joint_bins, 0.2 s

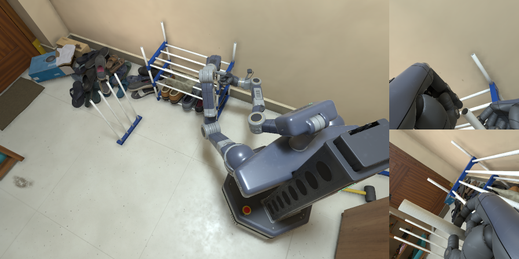R joints -43 72 93 64 16 -78 -6, 648 77 503, -3 100 3, 100 3 -9, 2, tips 17 35 106, 18 59 107, 6 45 63, -10 43 56, -22 42 51. L joints 4 66 -9 80 36 -84 -8, 646 69 620, 33 -30 -89, -77 46 -44, 0, tips 21 -44 80, 18 -47 124, 6 -44 74, -10 -40 66, -22 -39 60. Torso joints 18. Base. Camera -195 458 1586, 46 -12 -88, -33 -94 -5

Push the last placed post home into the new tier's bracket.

128 128 128 128 128 128 128 0 128 128 128 128 128 128 128 128 128 128 128 128 128 128 128 129 125 128 127 128 131 125 0 128 128 128 128 128 128 128 128 128 128 128 128 128 128 128 128 128 128 128
